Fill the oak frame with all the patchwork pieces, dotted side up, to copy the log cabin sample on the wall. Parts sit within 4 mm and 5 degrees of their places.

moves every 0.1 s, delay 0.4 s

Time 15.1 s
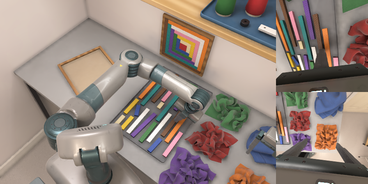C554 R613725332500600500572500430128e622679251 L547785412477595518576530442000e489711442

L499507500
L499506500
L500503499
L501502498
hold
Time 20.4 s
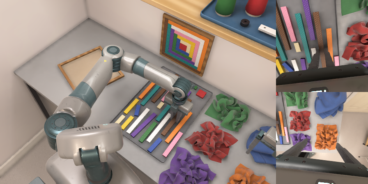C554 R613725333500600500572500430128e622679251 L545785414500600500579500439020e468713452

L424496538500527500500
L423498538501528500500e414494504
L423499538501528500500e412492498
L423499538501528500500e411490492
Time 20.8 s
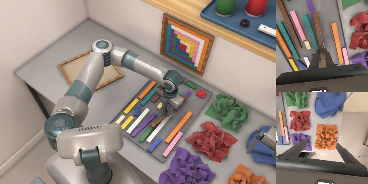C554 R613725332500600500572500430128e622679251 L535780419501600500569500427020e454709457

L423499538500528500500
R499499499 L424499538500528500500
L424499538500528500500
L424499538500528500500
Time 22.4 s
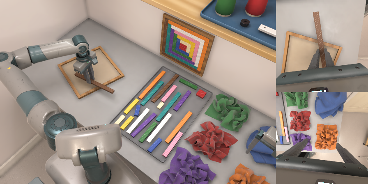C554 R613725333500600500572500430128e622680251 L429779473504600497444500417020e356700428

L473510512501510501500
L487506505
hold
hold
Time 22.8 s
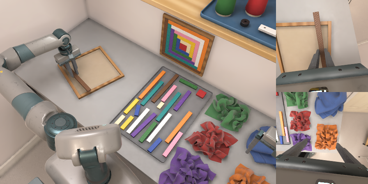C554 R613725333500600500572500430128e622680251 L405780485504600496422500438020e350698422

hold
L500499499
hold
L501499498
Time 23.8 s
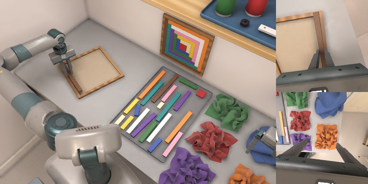C554 R613725333500600500572500430128e622680251 L399783488502600496416500445020e350698421

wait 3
L502506499
L503512499
L502512500
L500506501
L499501501
L499500500501500500500
L500501499503500501500
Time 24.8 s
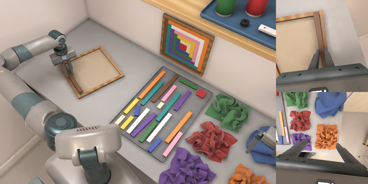C554 R613725333500600500572500430128e622680251 L399786488502600496416500445020e350698422

L500502499504500502500
Re501500501 L499502498e498503498
L498500497
L498499497
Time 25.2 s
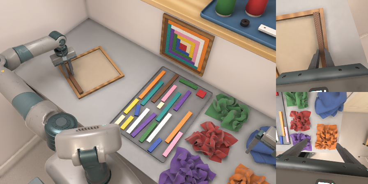C554 R613725333500600500572500430128e622680251 L399787489502600497416500445020e351699423

hold
hold
hold
hold
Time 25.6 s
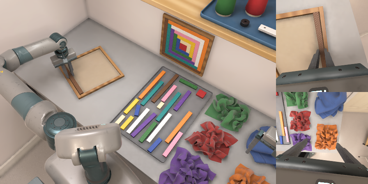C554 R613725333500600500572500430128e622679251 L399788488501600500416501445020e350699421

hold
L500498498
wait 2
L500498498500499501510
L500498498500499501506
hold
L500499499500500500500
L500497499
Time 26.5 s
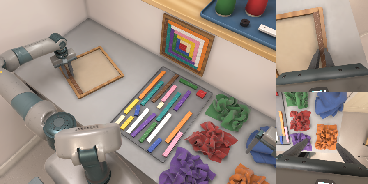C554 R613725333500600500572500430128e622679251 L398788488501600500416501445020e350699421

L500489499
L501480499
L509476498500496500500
L520479495500490500500
L539484492500482500500
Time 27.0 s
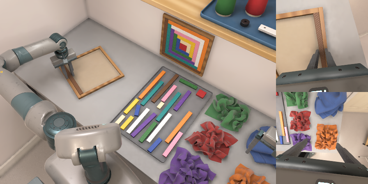C554 R613725333500600500572500430128e622679251 L398788488500600500417500445026e350699421

L555489490500476500500
L568492488500472500500
L574495486500470500500
L577496485500470500500
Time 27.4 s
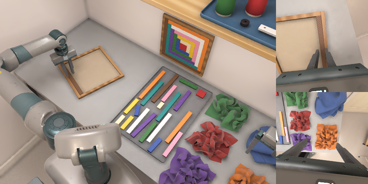C554 R613725333500600500572500430128e622679251 L400783487500600500418500443026e350699421

L578497485500470500500
L578498485500470500500
L578499485500469500500
L578499485500469500500e555504535
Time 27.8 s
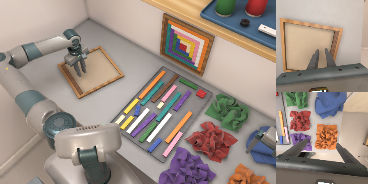C554 R613725333500600500572500430128e622679251 L418779485500600500437500423026e357700429

L578499485500469499500
L578498485500470499500
L577498485500470499500
L578499485500470500500
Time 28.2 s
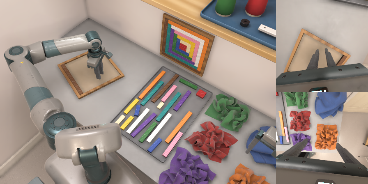C554 R613725333500600500572500430128e622679251 L448779480499600500472500404026e372702441

L577499486500469500500
L577499485500469500500e574502517
L577499485500469499500
L578498485500470499500
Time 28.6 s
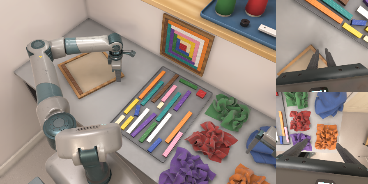C554 R613725333500600500572500430128e622680251 L474779475500600500507500400026e393703452

L577499486500470499500
L573501487501471499500
L565505488501474500500
L550508490501480500500
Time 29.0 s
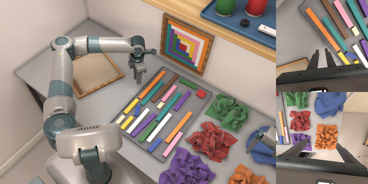C554 R613725333500600500572500430128e622680251 L501779470499600500542500409026e417705458

L534509493500486499500
L518507496
hold
hold
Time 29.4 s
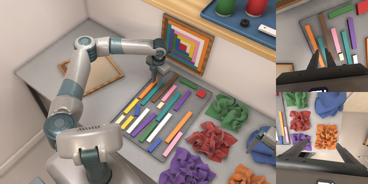C554 R613725333500600500572500430128e622680251 L526779466499600500570500429026e441707459

hold
hold
hold
hold
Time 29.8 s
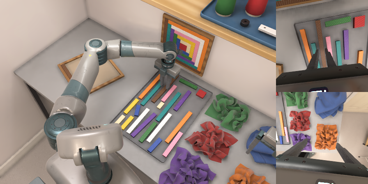C554 R613725332500600500572500430128e622680251 L535782464500600499578500438026e450709457

L498499501
hold
hold
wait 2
L499509499e504503499
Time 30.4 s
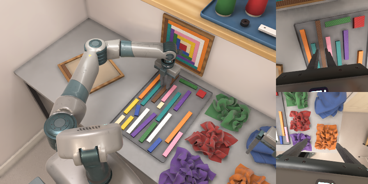C554 R613725332500600500572500430128e622680251 L535782464500600499578500438026e450709457

L499518499e504505499
L499521499e504510498
L499517499e504510498
L499509499501500500500e504505499
L499504499e503504499
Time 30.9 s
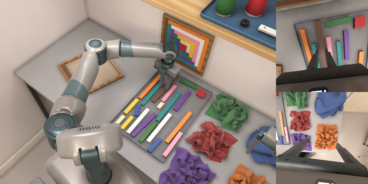C554 R613725332500600500572500430128e622680251 L535783465500600500578499438026e450709457

Le503500500
hold
hold
hold
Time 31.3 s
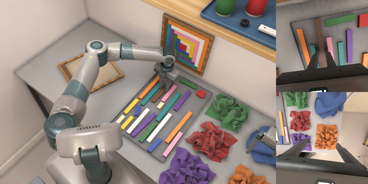C554 R613725333500600500572500430128e622679251 L535789465500600500578500438026e450711457

hold
L499499500500500500473
hold
hold
hold
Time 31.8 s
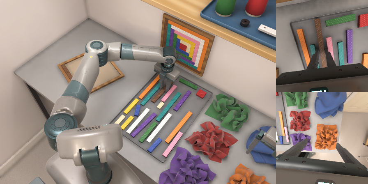C554 R613725332500600500572500430128e622680251 L535789465500600500578500438026e450711457

L499493499
L499482499
L494474501
L487473505500501500500
L473478513500502500500
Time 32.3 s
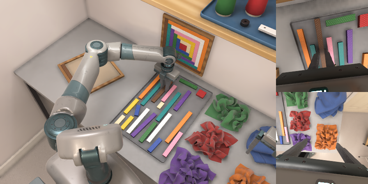C554 R613725332500600500572500430128e622680251 L535789465500600500578500438020e450711457

L456484521500504500500
L442489528500504499500
L433493532500505499500
L429496534500505499500e438496499
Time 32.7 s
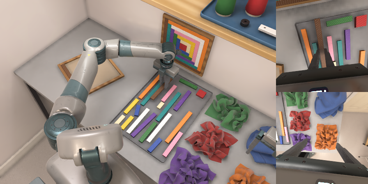C554 R613725332500600500572500430128e622680251 L534783465500600501578500437020e448708458

L429497534500505500500e440494496
L429498534501505500500
L429499534501505500500
L429499534501505500500
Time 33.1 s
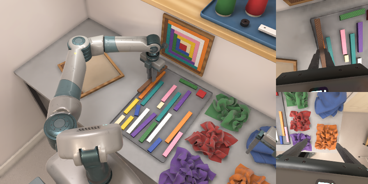C554 R613725333500600500572500430128e622680251 L514778475501600501574500433020e432706459

L428499534500505500500
L428499534501505500500
L428499534501505500500e458495486
L429499534501504500500
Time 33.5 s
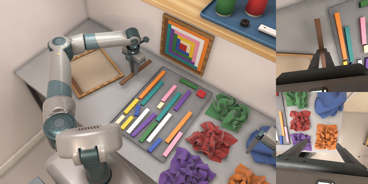C554 R613725333500600500572500430128e622680251 L490778487502600501570500429020e411705457

L429499534501504500500
L429499534501505500500
L429499534501505500500
L429498534501505500500
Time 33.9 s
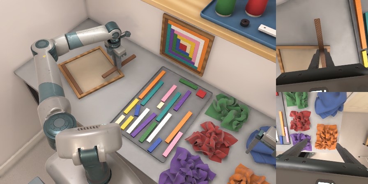C554 R613725333500600500572500430128e622680251 L466778498502600501566499425020e394704452

L429498534501505500500
L432501532501505500500
L436504530502505500500
L447508525e497500498
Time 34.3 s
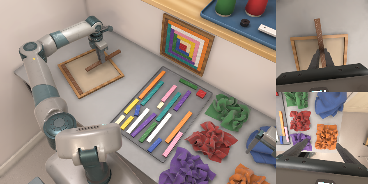C554 R613725333500600500572500430128e622680251 L442778510503600501561499421020e383703447

L460511519502502500500e502500502
L475510511501501500500
hold
hold
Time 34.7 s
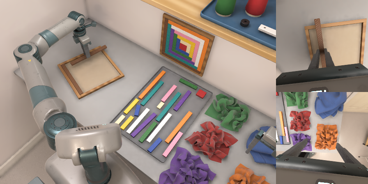C554 R613725333500600500572500430128e622680251 L419779521504600502557499418020e378704445

L499499499
hold
hold
hold
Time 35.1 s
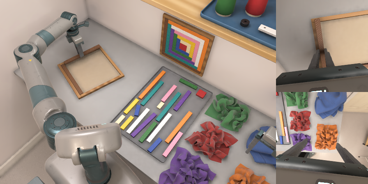C554 R613725333500600500572500430128e622680251 L411783526504600502556500417020e378704445

hold
L501498498
hold
L501497498
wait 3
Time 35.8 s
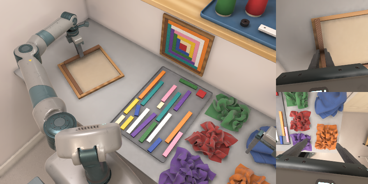C554 R613725333500600500572500430128e622680251 L411783525504600503556500417020e378704445

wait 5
L500507498
L500514498500501500500
L499515498
L498508498
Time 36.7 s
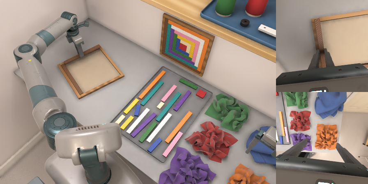C554 R613725333500600500572500430128e622680251 L411783525504600503556500417020e378704444

L497502497
L498500497500500501500
L499501498499500503500
L500502499497500504500
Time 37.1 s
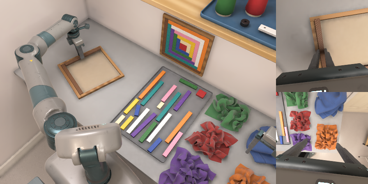C554 R613725333500600500572500430128e622680251 L411787525504600502555500416020e378705445

L499502500
L499500502499500502500
hold
hold
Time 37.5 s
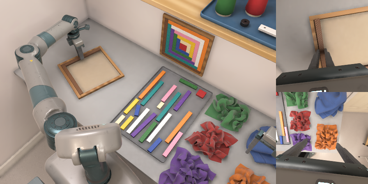C554 R613725333500600500572500430128e622680251 L410787525503600502555500416020e378705445

hold
hold
L500498499500500500510
hold
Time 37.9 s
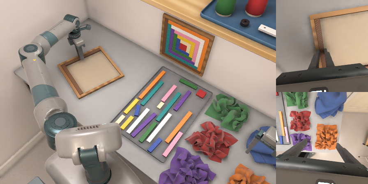C554 R613725333500600500572500430128e622680251 L410788526500600500555500417020e381706446

hold
hold
L500497499
L500489499
L502480498
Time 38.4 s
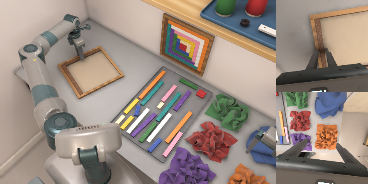C554 R613725333500600500572500430128e622680251 L410788526500600500555500417030e381706446

L509476495
L519478492500498501500
L537483487500496501500
L553488481500495500500
L566492477500495500500
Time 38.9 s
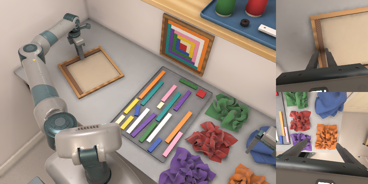C554 R613725333500600500572500430128e622680251 L410786526500600500555500417030e381705446

L571494474500494500500e520498510
L575496474500494500500
L575497473500494500500
L575498473499494499500
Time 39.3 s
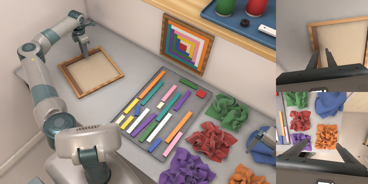C554 R613725333500600500572500430128e622680251 L420780522500600500558500418030e381703447

L575499473499494499500
L574499473499494499500e542502514
L575499473500494500500e547501514
L574498474500494500500e550499513
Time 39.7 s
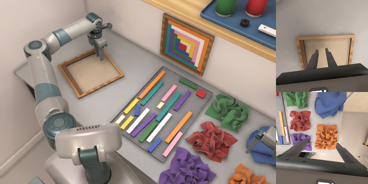C554 R613725333500600500572500430128e622680251 L442779515499600501563501422030e389703450

L575499474500494500500
L574499474500494499500
L575498473500494499500
L574499473500494499500
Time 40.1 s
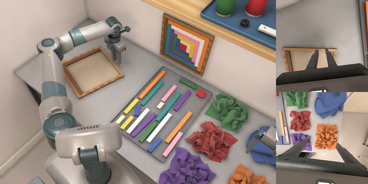C554 R613725333500600500572500430128e622679251 L470779506500600500569500428030e402704455

L574499474500494500500
L569502476500495500500e564504499
L563505478500495500500e559503496
L548508482500496499500e547504496
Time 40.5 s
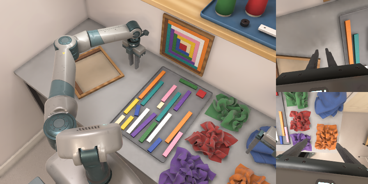C554 R613725333500600500572500430128e622680251 L495779497500600500574500433030e420705458

L534509487
L518506493
hold
hold
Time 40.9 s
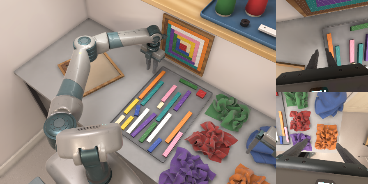C554 R613725333500600500572500430128e622679251 L520780489499600500578501438030e440706459

hold
hold
hold
L499500500
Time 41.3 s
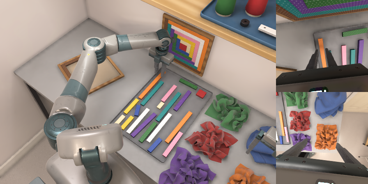C554 R613725333500600500572500430128e622680251 L529782486500600500580500439030e448707458

L498500500
hold
L498499500
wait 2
L499508500
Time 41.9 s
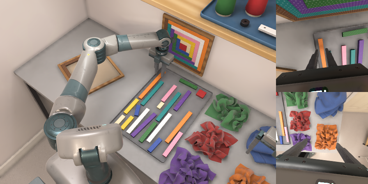C554 R613725333500600500572500430128e622680251 L529782486500600500580500439030e448707458

L499517500
L499521499
L500516499
L500508499
hold
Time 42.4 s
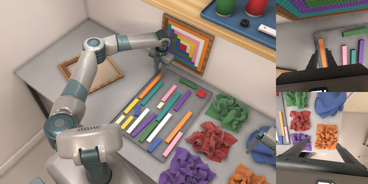C554 R613725332500600500572500430128e622680251 L528784486500600500580500439030e448707458

hold
hold
L499499500500500500469
hold
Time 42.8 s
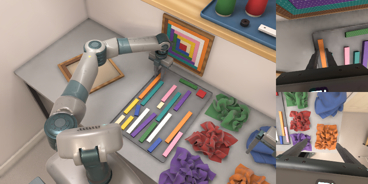C554 R613725333500600500572500430128e622680251 L529789486500600500580500439030e449711457

hold
L499499499
L499497499
L499488499
L498477499
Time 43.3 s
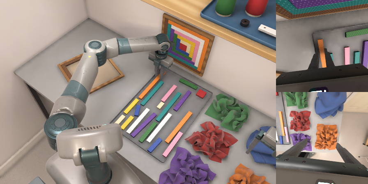C554 R613725333500600500572500430128e622680251 L528789486500600500580500439021e449711457

L494471500500505500500
L487473502500512500500
L476479505501522500500e479488503
L466485507501530500500e469490503
L459490509501535499500e462494503
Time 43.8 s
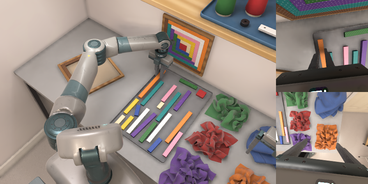C554 R613725333500600500572500430128e622680251 L528785486500600500579500439020e448710458

L455493509500538499500e460497502
L453496509500538499500e460499501
L453497509500538500500e461499499
L452498509500538500500e462498498
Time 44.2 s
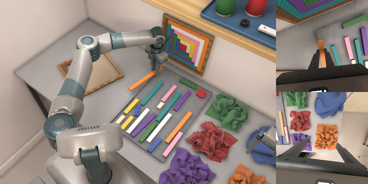C554 R613725333500600500572500430128e622680251 L520778488500600501561501421020e441705459

L452499509500538500500
L452499509499538499500
L453499508499538499500
L453499509499538499500
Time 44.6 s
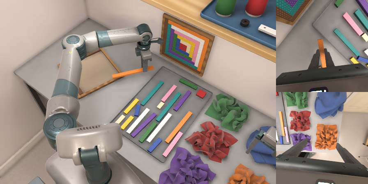C554 R613725333500600500572500430128e622680251 L507777491502600501526500403020e426704459

L453499509500538500500
L453499509500538500500
L453499508500537500500
L456503507499536499500
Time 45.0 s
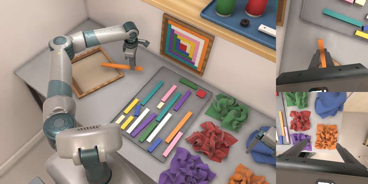C554 R613725333500600500572500430128e622680251 L489777495503600499476500403020e412704457

L460507507499533499500e477500492
L469510505500526500500e484501494
L478511504500517500500e490500496
L488508501500509500500
